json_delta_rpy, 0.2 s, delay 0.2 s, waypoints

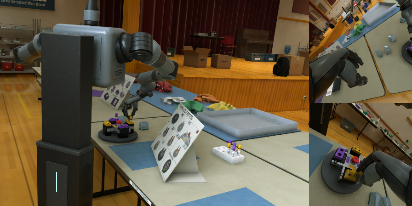R 527 21 926, -2 4 -100, -59 81 4, 9, tips 16 33 124, 25 59 125, 6 59 125, -13 42 57. L 591 362 1089, 0 0 -100, -89 46 0, 39, tips 17 -19 124, 26 -74 125, 6 -75 124, -13 -40 66. Base. Camera -1066 -732 1425, 91 34 -23, 37 -93 8

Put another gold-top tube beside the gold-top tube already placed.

{"right": {"position": {"x": 0.4, "y": 0.1, "z": 0.4}, "grip": 0.19, "thumb": {"thumb_x": 0.0, "thumb_y": -5.2, "thumb_z": -0.1}, "index": {"index_x": 0.1, "index_y": 6.5, "index_z": 0.0}, "middle": {"middle_x": 0.0, "middle_y": 5.5, "middle_z": -0.1}, "ring": {"ring_x": 0.0, "ring_y": -1.0, "ring_z": 4.0}}, "left": {"position": {"x": 0.3, "y": -1.0, "z": -0.3}, "grip": 0.41, "thumb": {"thumb_x": -0.1, "thumb_y": -0.2, "thumb_z": 0.0}, "index": {"index_x": -0.1, "index_y": 0.1, "index_z": 0.0}, "middle": {"middle_x": 0.0, "middle_y": -0.6, "middle_z": 0.0}, "ring": {"ring_x": -0.3, "ring_y": -0.8, "ring_z": -0.8}}, "base": {"forward": 0.0, "left": 0.0, "turn_left": -0.1}}
